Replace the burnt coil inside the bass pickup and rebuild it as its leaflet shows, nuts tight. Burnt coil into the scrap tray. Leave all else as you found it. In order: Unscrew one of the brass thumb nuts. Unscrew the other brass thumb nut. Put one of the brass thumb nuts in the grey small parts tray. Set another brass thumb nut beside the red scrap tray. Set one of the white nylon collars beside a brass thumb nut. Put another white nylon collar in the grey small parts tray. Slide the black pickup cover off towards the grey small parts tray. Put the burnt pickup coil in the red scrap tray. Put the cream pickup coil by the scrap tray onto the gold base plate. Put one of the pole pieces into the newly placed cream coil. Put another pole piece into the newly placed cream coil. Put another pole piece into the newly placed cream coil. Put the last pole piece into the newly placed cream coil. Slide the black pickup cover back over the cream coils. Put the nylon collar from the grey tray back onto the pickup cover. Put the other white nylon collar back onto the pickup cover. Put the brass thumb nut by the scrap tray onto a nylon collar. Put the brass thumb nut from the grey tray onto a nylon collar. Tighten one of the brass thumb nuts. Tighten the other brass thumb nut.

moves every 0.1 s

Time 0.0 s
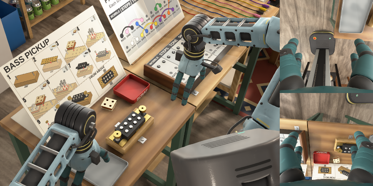C547 R541703448500600500447500415112t519434631i519566631m481566631r481434631e596623400 L468702368500600500552500585111t519566631i519434631m481434631r481566631e443657296

R500499499 L500499498
B501497500
B502491498
L501500500 B505482497
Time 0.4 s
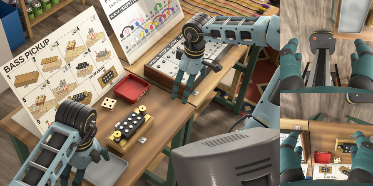C547 R542703450500600500447500415112t519434631i519566631m481566631r481434631e596623402 L469702370500600500553500585111t519566631i519434631m481434631r481566631e444657298

R502501501 B507473495
B509464494
B511457492
B513452491
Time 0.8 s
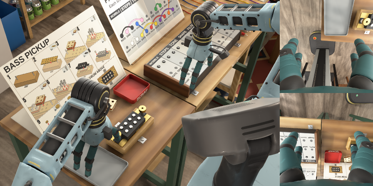C547 R550703467500600500445500416112t519434631i519566631m481566631r481434631e603623416 L476702389500600500555500584111t519566631i519434631m481434631r481566631e448657315

B514448491
B514444491
B515442490
B515443490
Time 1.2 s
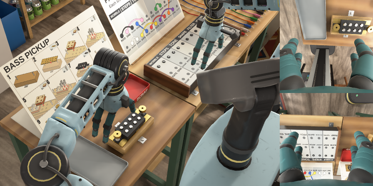C547 R563703491500600500443500418112t519434631i519566631m481566631r481434631e613623438 L486702415500600500557500582111t519566631i519434631m481434631r481566631e456657341

B514445490
B513448491
B512452492
B511458493
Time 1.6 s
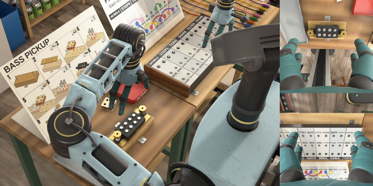C547 R575703513500600500441500419112t519434631i519566631m481566631r481434631e624623458 L496702439500600500559500581111t519566631i519434631m481434631r481566631e464657366

B509466494
B507474495
B505482497
B502491498
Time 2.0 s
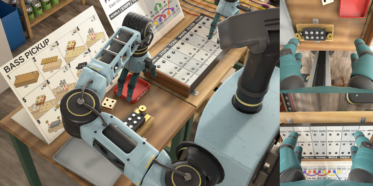C547 R581704523500600499440500420112t519434631i519566631m481566631r481434631e630623469 L501702450500600499560500580111t519566631i519434631m481434631r481566631e469657379

hold
hold
hold
hold
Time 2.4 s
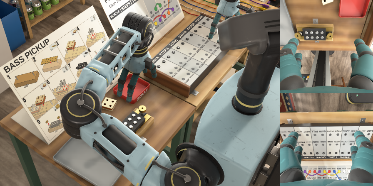C547 R581703522500600500440500420112t519434631i519566631m481566631r481434631e631623470 L501702449500600500560500580111t519566631i519434631m481434631r481566631e469657380

hold
hold
hold
hold
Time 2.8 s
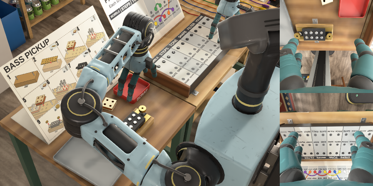C547 R581703522500600500440500420112t519434631i519566631m481566631r481434631e631623470 L501702449500600500560500580111t519566631i519434631m481434631r481566631e469657380

hold
hold
hold
R501500498
R502502496499502501500e505505502
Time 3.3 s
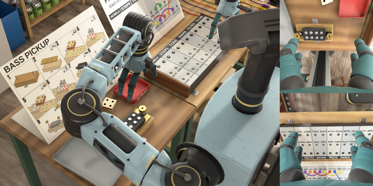C547 R581703522500600500440500420112t519434631i519566631m481566631r481434631e631623470 L501702450500600500560500580111t519566631i519434631m481434631r481566631e469657380

R503505493497504503500e512512503
R503510489495507504500e519522504
R502516484493509505500e524531506
R496521480492509506500e526541509
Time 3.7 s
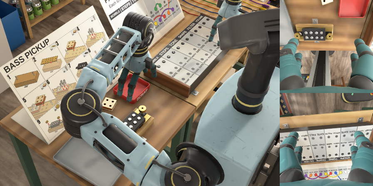C547 R582707519496600495434493425112t519434631i519566631m481566631r481434631e637629471 L501702449500600500560500580111t519566631i519434631m481434631r481566631e469657380

R488524475490508507500e525550514
R477525471489506506500e519557519
R466523468490504505500e509560524
R456518466492500503500e497560529
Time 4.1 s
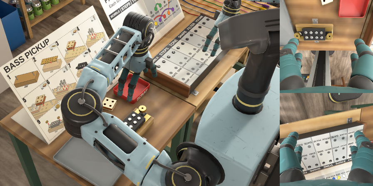C547 R575715510487598483429479432112t519434631i519566631m481566631r481434631e644647476 L501702449500600500560500580111t519566631i519434631m481434631r481566631e469657380

R449511465495497502500e486557532
R446503466499494500500e475549535
R446495468504493499500e467535534
R449488472509493498500
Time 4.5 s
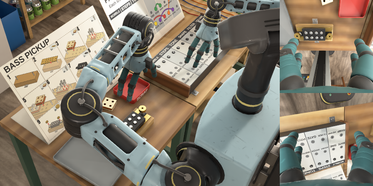C547 R557718499488597480433477429112t519434631i519566631m481566631r481434631e637665487 L501702450500600500560500580111t519566631i519434631m481434631r481566631e469657380

R455484476513493497500
R463481480514494498500e461504523 Le502500501
R471481485515496498500e466497517
R478482489514497499500e472491512
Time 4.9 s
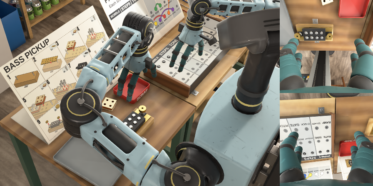C547 R543712492492600495438491422112t519434631i519566631m481566631r481434631e623668496 L501702450500600500560500580111t519566631i519434631m481434631r481566631e469657380

R485486493511498499500e478491508
R491491495507499500500
hold
hold
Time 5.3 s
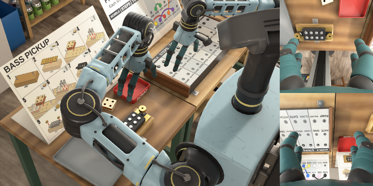C547 R539709491493600505439500421112t519434631i519566631m481566631r481434631e618665498 L501702449500600500560500580111t519566631i519434631m481434631r481566631e469657380

R500499499
hold
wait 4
R501499497
hold
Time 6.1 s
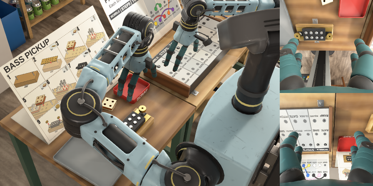C547 R539709491493600505439500421112t519434631i519566631m481566631r481434631e618665498 L501702450500600500560500580111t519566631i519434631m481434631r481566631e469657380

hold
hold
R499499498t500501500i500499500m500499500r500501500 L500499497500502500500t500499500i500501500m500501500r500499500
R496499495500499500500t500512500i500488500m500488500r500512500 L497499493500512500500t500488500i500512500m500512500r500488500
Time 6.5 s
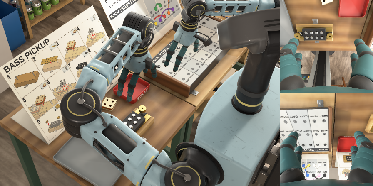C547 R539709490493600505439500421112t519435631i519565631m481565631r481435631e618665498 L501702449500600500562500579111t519565631i519435631m481435631r481565631e469657380

R492499490 L494499487500524499500
R487498486501498500500t500511500i500489500m500489500r500511500 L492499482500533499500t500489500i500511500m500511500r500489500
R485498484t500511499i500490499m500490499r500510499 L490499479499536499500t500489500i500511500m500511500r500489500
R483498482501498500500t500511500i500489500m500489500r500511500 L489499478499537500500t500489500i500511500m500511500r500489500
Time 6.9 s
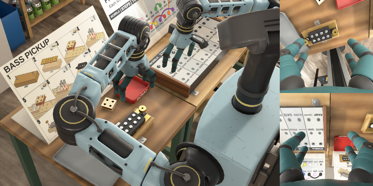C547 R535708486493600506441501420084t519451631i519551631m481551631r481449631e613665499 L498702444501600499586500550084t519549631i519449632m481449632r481551631e466658376

R482499481500498500500t500511500i500489500m500489500r500511500 L489499478499537500500t500489500i500511500m500511500r500489500
R481499480t500512500i500489500m500488500r500512500 L489499477499537500500t500489500i500511500m500511500r500489500
R480499479500498500500t500512500i500489500m500489500r500511500 L488499476498537500500t500489500i500511500m500511500r500489500
R478499477t500512500i500489500m500489500r500511500 L487500476498536500500t500489500i500511500m500511500r500489500
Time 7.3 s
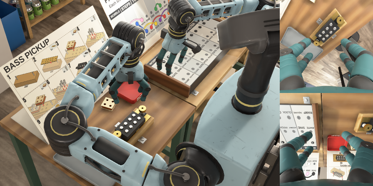C547 R528708479493600506442501418056t519465631i519538631m481538631r481462631e604664501 L494701436500600498600500508057t519536631i519462632m481462632r481538632e462659370

R478499476500498501500t500512500i500488500m500488500r500512500 L486501476498536500500t500488500i500511500m500511500r500489500
R477499476t500505500i500488500m500488500r500512500e469494501 L486502476499537500500t500493500i500512500m500512500r500488500e491495477
R477500476500498501500t500505500i500495500m500495500r500505500 L487503476499537500500t500494500i500505500m500505500r500495500e492492476
R477500476i500494500m500495500r500505500 L488504477499537500500i500506499m500506499r500494499e492497476
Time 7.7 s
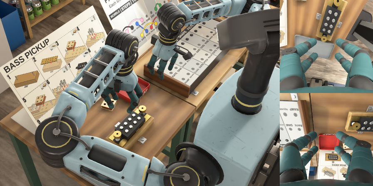C547 R520708471493600506444501417037t519474631i519527632m481527632r481473632e594662502 L489702428499600497593500464037t519526632i519472632m481472632r481528632e459659362

R477501476500498501500t500507499i500492498m500492498r500508498 L488506478499537500500t500495499i500505499m500505499r500495499
R477502477t500501499i500498499m500498499r500502499 L488509480498537501500t500491498i500513497m500513497r500487497
R478503477500498501500t500499500i500499500m500499500r500501500 L489511482498537501500t500499500i500502500m500502500r500498500
R479504478t500498501 L491513484499536501500t500502500
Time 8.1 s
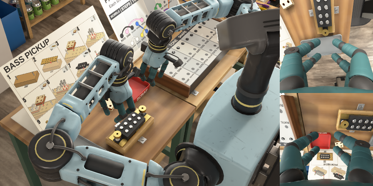C547 R512709464492600506445501416032t519476631i519524631m481524631r481476631e582661501 L485706422496600497569500427025t519521631i519480630m481480630r481520630e457661355

R480505478500498500500 L492515487499536501500
R481507479 L494517490499537501500
R482508481500498501500 L495517494499537501500
R485511484 L497517497499537501500i500499500m500499500
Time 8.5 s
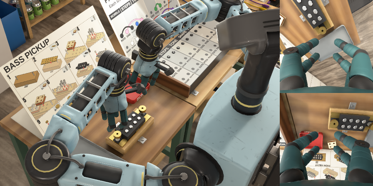C547 R505712457492600506447501415032t519476632i519524631m481524631r481476631e572662498 L483712419494600498531500405030t519524631i519477631m481477631r481523631e455664350

R487513487500498501500 L498517500500537501500
R492514490 L499516502500537501500
R495516493500498501500 L500515503500535501500
R498517496 L501515502500524501500
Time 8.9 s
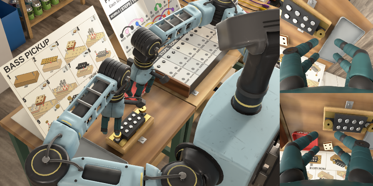C547 R502717454492600505449501414032t519476632i519524631m481524631r481476631e568664497 L482717419493600501489500401031t519524631i519476631m481476631r481524631e455667349

R499517498 L502516501
R501512499 L502512500
hold
hold
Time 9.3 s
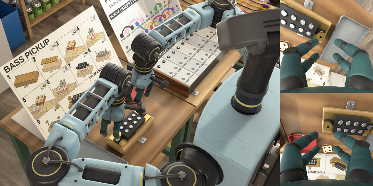C547 R502721453491599505449500414032t519476632i519524631m481524631r481476631e567666497 L482721420493600501483500402031t519524631i519476631m481476631r481524631e455669349

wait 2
L500500499500501500500
hold
R501500501
hold
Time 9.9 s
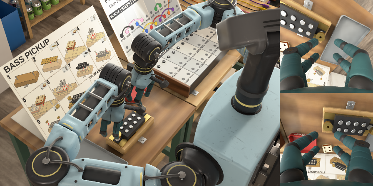C547 R502721454491599505449500414032t519476632i519524631m481524631r481476631e568666497 L482721420493600501482500402031t519524631i519476631m481476631r481524631e455669349

hold
hold
hold
R500510497500502500500 L499510508501505501500
R499520495500504500500 L497520516501509501500
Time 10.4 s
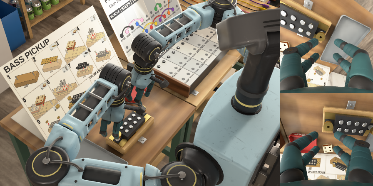C547 R502722454491599505449500414032t519476632i519524631m481524631r481476631e568666497 L482722420493600501481500402031t519524631i519476631m481476631r481524631e455670350

R499525496 L497525515500508501500
R500523498 L498523509500505500500
R501518499 L500518502
R501513498500500500500 L501513500
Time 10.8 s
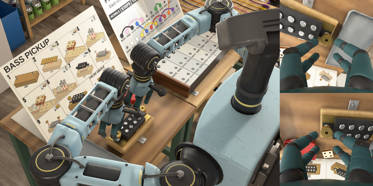C547 R502730453492600506446500416032t519476632i519524631m481524631r481476631e566670496 L481730424493600502473500404031t519524631i519476631m481476631r481524631e456673353

R501507499e498500499 L501508499
R501503499 Le500497501
hold
hold
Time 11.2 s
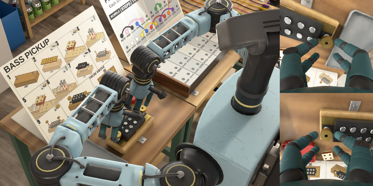C547 R502732453492600506446500416032t519476632i519524631m481524631r481476631e566670496 L481732424492600502473500404031t519524631i519476631m481476631r481524631e456673353

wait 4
L501499499
hold
hold
Rt500506500i500495500m500495500r500505500 Lt500490500i500510500m500510500r500495500
hold
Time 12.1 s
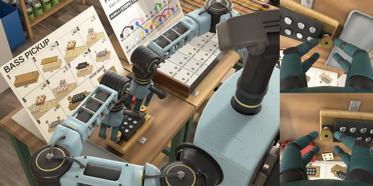C547 R502732453492600506446500416030t519477632i519523631m481523631r481477631e566670496 L481732424492600502473500404028t519522631i519477631m481477631r481523631e456673353

Rt500506500i500495500m500495500r500505500 Lt500496500i500505500m500505500r500495500
Rt500502500i500495500m500495500r500505500 Lt500501500i500500499m500504500r500495500
Rt500501499i500499500m500495500r500505500 Li500500499r500495500
R500500499500496500500t500506498i500493498m500494498r500506498 L500500498500496500500t500496499i500507498m500505499r500496499
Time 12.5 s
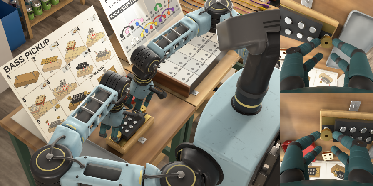C547 R502732453492600506446500416023t519481632i519520632m481517631r481483631e566670496 L481732424492600502473500404022t519519631i519481631m481485631r481517631e456673353

R499500496500476501500t500515494i500481492m500484493r500516493 L500500495500475499500t500487495i500519493m500516493r500485493
R499499493500452502500t500522490i500470485m500475486r500525486 L500500492500451499500t500480491i500529486m500526486r500476487
R499499490500435503500t500522490i500468483m500476486r500524486 L501500490501435498500t500479490i500533483m500525485r500475486
R501499489500428503500m500482490r500518490 L503499489501428498500
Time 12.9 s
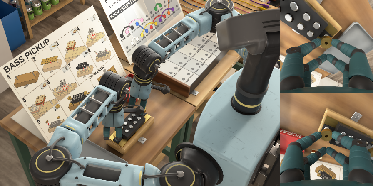C547 R501732451489599501488500401018t519483630i519518631m481505626r481495626e568670497 L481732422494600499518500402017t518516630i519483631m481496627r481507627e456674352

R503498489500426502500e506498503 L506499490501426499500m500518489r500482490
R505498489500425501500t500521491 L508499491500425499500t500480491
R507499491500425501500 L509499493500426500500
R509499492500426500500 L510499495499426500500
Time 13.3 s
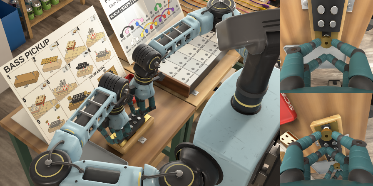C547 R502732447491599491570500429018t519483630i519518631m481505627r481495627e569670498 L483732419497600495588500452017t518517630i519483631m481496627r481506627e456676351

R510499494500426500500 L511499497499426500500
R511499496501426500500 L511499499498425500500
R512499499502425500500 L511499502498425499500
R511499501502425500500e492495497 L510499504498425498500
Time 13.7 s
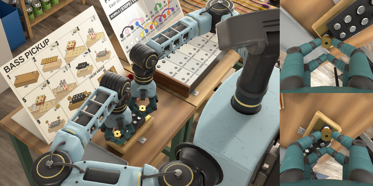C547 R506732446501599487600500509018t519483631i519517631m481505627r481495627e567671497 L487732419503600493592500538017t518517630i519483631m481496627r481506627e456678352

R511499503503426501500 L508499506498426498500
R510499505503426502500 L507499507498426497500
R508499507502426502500 L505499508499425497500
R506499509502426502500 L503499508500425497500
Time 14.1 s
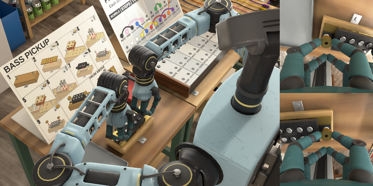C547 R509732448508600495555500583018t519483631i519517631m481505627r481495627e566670496 L489732422510599497529500596017t518517630i519483631m481496627r481506627e457681352

R504499510501426502500 L500499509500425497500
R502499510500426503500 L498499508501426498500
R499499510500425502500 L496499508501426499500
R497499510500425502500e502496501 L495499507501426499500
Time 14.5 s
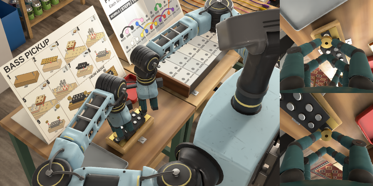C547 R510732452506600502470500595018t519483631i519517631m481505627r481495627e567669497 L489732425510599508444500583017t518517630i519483631m481496627r481506627e457683349

R495499508500426501500e500496499 L493499505501425499500
R493499507500426500500i501470484m500484490r500516490e500495500 L492499503500425500500
R491499504500426500500e496496498 L491499501499425500500
R490499502501425500500 L491499500498426500500
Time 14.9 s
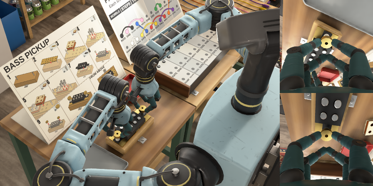C547 R507732454502600505407500537018t519483630i519517631m481505627r481495627e567668497 L485732427501599513400500508017t518517630i519483631m481496627r481506627e457684349

R490499500502425500500 L491500497498426499500
R491498498502430500500 L492500496498430499500
R494499497502451500500 L495500496499450499500
R497499498501474500500 L498499497499473500500
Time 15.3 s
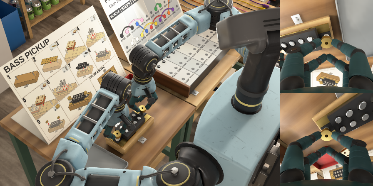C547 R504732454497600507409500458018t519483630i519518631m481505627r481495627e566667496 L482732426493599508425500433017t518517630i519483631m481496627r481506627e458686351

hold
Rt499518493i501472486m500487493r500513493 L500499499
Rt499512496i501481492m500495498r500505498
Rt499510497i501485494m500499499r500501499
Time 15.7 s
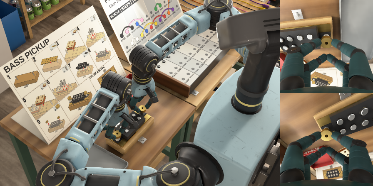C547 R503732454496600507413500451019t519483631i519518631m481506627r481494627e565667496 L482732426493599507431500427017t518517630i519483631m481496627r481506627e458686352

Rt500505499i501492498m500499500r500501500 Lt500489496i500517493m500509495r500491495
Rt501501500i500499500m500499500r500501500 Lt500501500i500501500m500499500r500499500
R502499500499514500500t501498500i500502500m500501500r500499500 L502499500501514500500t500502500i500498500m500498500r500502500
R505500501499537500500t500497499i500504499m500503499r500497499 L505499502501537501500t500504500i500496500m500496500r500504500
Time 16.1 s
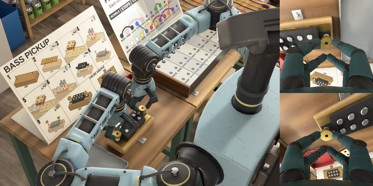C547 R503732454497600507411500454022t519481631i519520631m481507628r481493628e566667496 L482732426493599507429500430021t518519630i519481631m481494627r481508627e458686351

R509500501498558500500t500495499i500505499m500509501r500491501 L508500503502558501500t500504500i500496500m500496500r500505500e497492496
R511500500498569500500t499495500i500505500m500512503r500488503e503502501 L510500502502569501500m500497500
R511500498499573500500t500497500i500501500m500511503r500489503e502502501 L511499500502573501500t500501500i500499500m500493501r500505501
R511500496500574500500t500500501m500508502r500492502e502501501 L511499499502574500500m500490502r500507502
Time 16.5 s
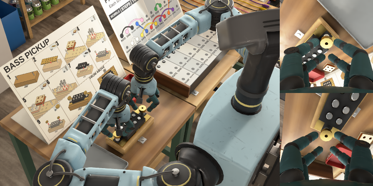C547 R506732455502600505404500527032t519476631i519524631m481517630r481483630e567668497 L485732427500599513400500497028t518522631i519478631m481490627r481512627e457683350

R510500493500574500500t500501500m500505501r500495501e501502500 L510499497501575500500i500499500m500490503r500508503
R508499491500574500500e500502501 L509500495501575500500t500501501m500492503r500508503
R506499490501575499500m500502501r500498501e497502499 L508499493500575500500m500494502
R504499489501575498500 L506499491500574501500r500504501
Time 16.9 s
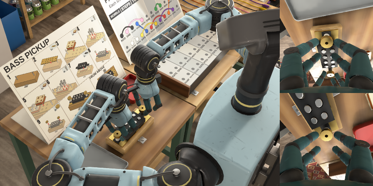C547 R509732452506600502460500592030t519477631i519523631m481522631r481478631e567669497 L488732426510599509435500576030t518523631i519477631m481480630r481521630e456682349

R501499489500574498500 L504500490500574502500
R499499489500574498500m500501500 L502500489500574502500
R497499490499574498500 L501500490500574503500
R495499491498575497500 L499500490500574503500
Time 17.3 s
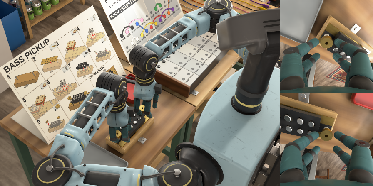C547 R509732448508600496546500589030t519477631i519523631m481523631r481477631e566670496 L489732422511599499518499598030t518523631i519477631m481478631r481523631e457680351

R493499493498575498500e502500501 L497500491501575503500
R492499495498574498500 L494500491502575503500
R491499497498574499500 L492500493502574502500
R491499498498574500500 L491499495502574501500
